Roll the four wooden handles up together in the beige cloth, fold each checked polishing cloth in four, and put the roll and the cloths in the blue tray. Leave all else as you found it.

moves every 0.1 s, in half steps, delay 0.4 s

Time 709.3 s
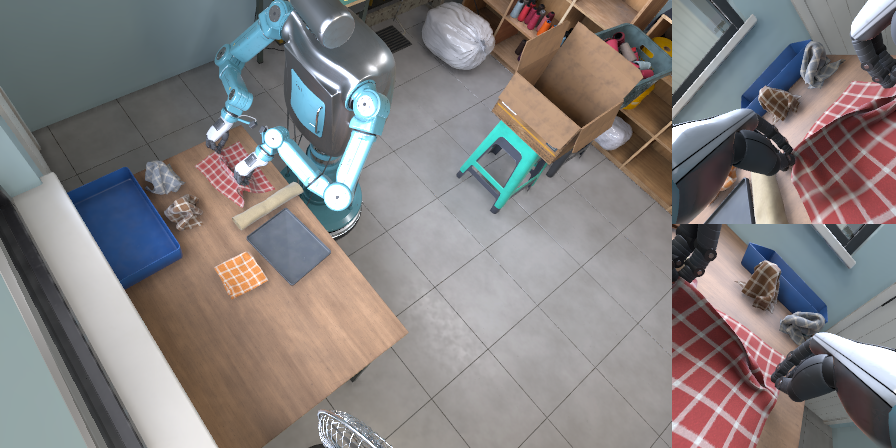C560 R438862525498600498419497441000t514549621i523552625m504550623e440834609 L465857488495600496581507558000t516453623i520440624m504457621e545827461

Rt500497501i500499500
R499504497t500492501i501505501m500506501
R498508496t500483502i500515501m500513501
R498512496501500498500t500478501i500518500m500516500
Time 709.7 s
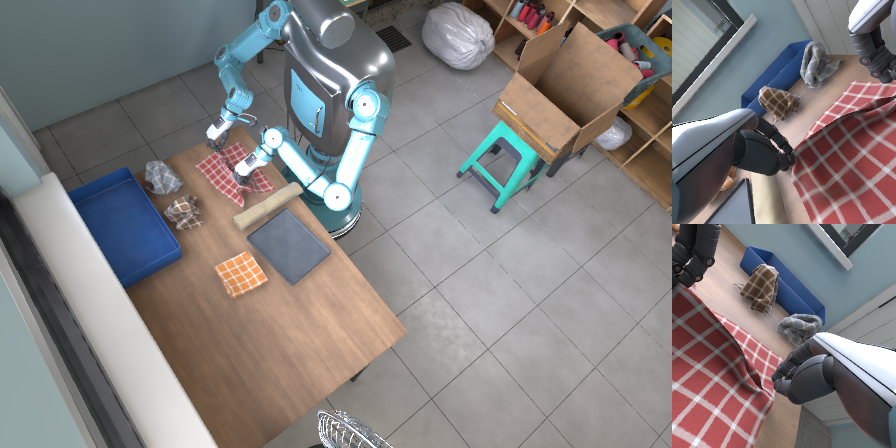C560 R437861525498600497419497441000t514544622i522553625m504551624e440833609 L465857488495600496581507558000t516453623i520440624m504457621e545827461

R499514497502502497500t501483501i499517500m500514500
R499514497m500511500
R498514499503500499500i499504500
R498516499
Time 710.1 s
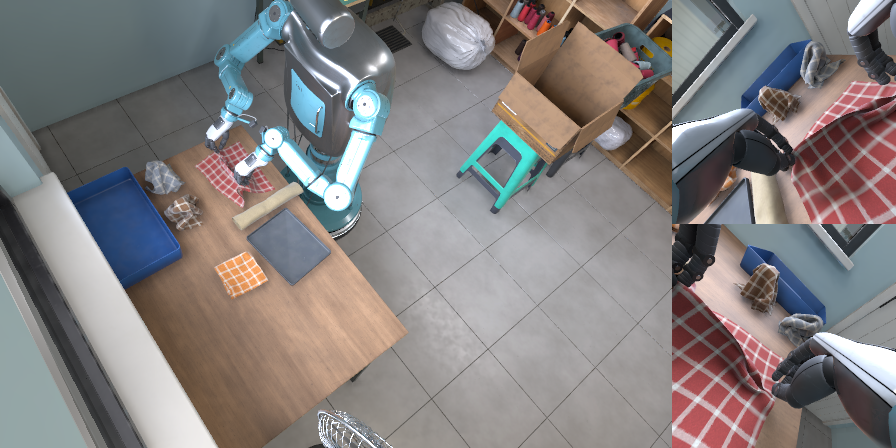C560 R437862524498600498419497441014t514532624i523562626m504561626e440834609 L465857488495600496581507558000t516453623i520440624m504457621e545827461

R500518500501500498500
R500518500
R500516500
R500516500
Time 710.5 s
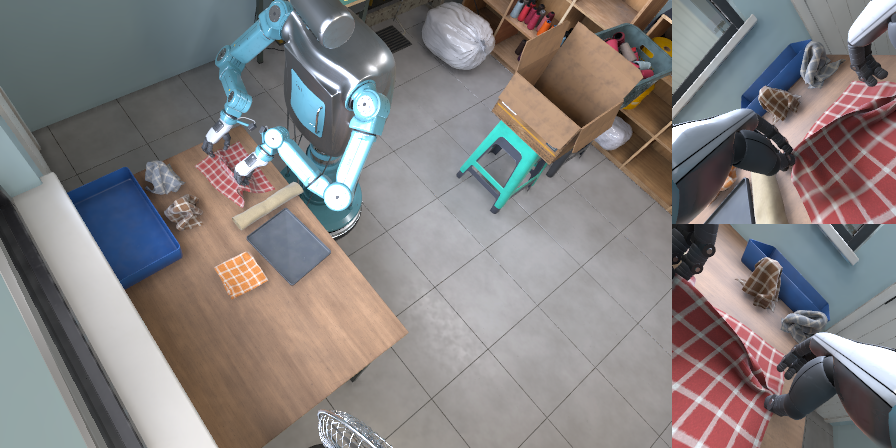C560 R437865524500600500419499442040t515519624i521574626m504574626e441834609 L465857488495600496581507558000t516453623i520440624m504457621e545827461

R500514500
R500512500
R500510500
hold
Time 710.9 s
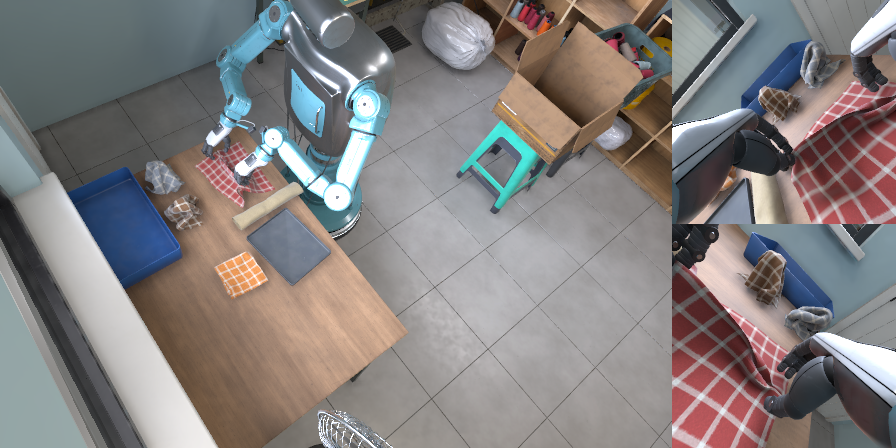C560 R437869524500600500419500442040t515519624i521574626m504574626e442835609 L465857488495600496581507558000t516453623i520440624m504457621e545827461

hold
R500500500
hold
hold
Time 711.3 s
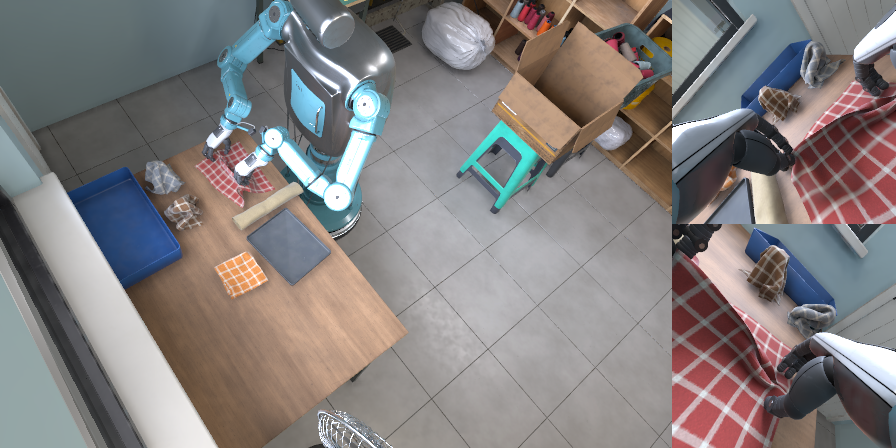C560 R437871524500600500419500442040t515519624i521574626m504574626e443836610 L465857488495600496581507558000t516453623i520440624m504457621e545827461

hold
R500504500
R500506500
R500506500
hold
Rt500501500
Ri500501499m501501500
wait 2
